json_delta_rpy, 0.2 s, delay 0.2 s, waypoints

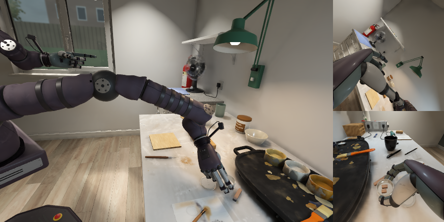R 526 -808 31, 24 -53 -82, -91 -41 0, 48, tips 15 9 140, 24 72 140, 6 72 140, -9 36 58, -23 35 52. L 430 -117 430, 31 -95 3, -95 -31 0, 82, tips 15 25 137, 15 -109 141, 7 -35 80, -9 -32 70, -23 -31 63. Camera 31 -852 458, 78 51 -35, 56 -83 4

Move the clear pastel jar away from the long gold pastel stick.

{"right": {"position": {"x": -36.8, "y": 78.7, "z": 15.2}, "rotation": {"roll": 0.4, "pitch": 0.2, "yaw": 4.3}, "grip": 0.30, "thumb": {"thumb_x": 0.0, "thumb_y": 7.7, "thumb_z": -0.9}, "index": {"index_x": -0.3, "index_y": -5.5, "index_z": -0.9}, "middle": {"middle_x": -0.1, "middle_y": -4.7, "middle_z": -1.2}, "ring": {"ring_x": 0.0, "ring_y": 1.2, "ring_z": -0.4}, "little": {"little_x": 0.0, "little_y": -0.1, "little_z": 0.0}}, "left": {"position": {"x": -0.5, "y": 0.2, "z": 0.5}, "rotation": {"roll": -0.1, "pitch": 0.0, "yaw": 0.0}, "thumb": {"thumb_x": -0.1, "thumb_y": -0.3, "thumb_z": 0.1}, "index": {"index_x": 0.5, "index_y": 0.1, "index_z": 0.1}, "middle": {"middle_x": 0.0, "middle_y": 0.0, "middle_z": -0.1}, "ring": {"ring_x": 0.0, "ring_y": 0.0, "ring_z": -0.1}, "little": {"little_x": 0.7, "little_y": 0.4, "little_z": 0.6}}}
